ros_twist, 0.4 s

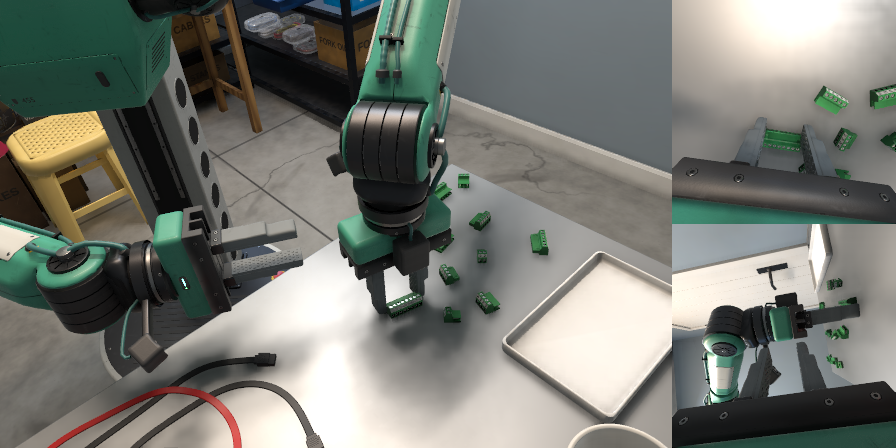R 548 416 119, -19 98 0, -1 0 -100, 29. L 530 527 13, -1 0 -100, -42 91 0, 40. Camera 939 515 473, -76 -9 -64, -2 99 -12

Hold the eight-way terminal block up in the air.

right_twist: {linear: {x: 0.001, y: 0.001, z: -0.001}, angular: {x: 0.00, y: 0.00, z: 0.00}}
right_gripper: {position: 0.029}
left_twist: {linear: {x: 0.001, y: -0.003, z: 0.062}, angular: {x: 0.01, y: 0.01, z: -0.17}}
left_gripper: {position: 0.030}
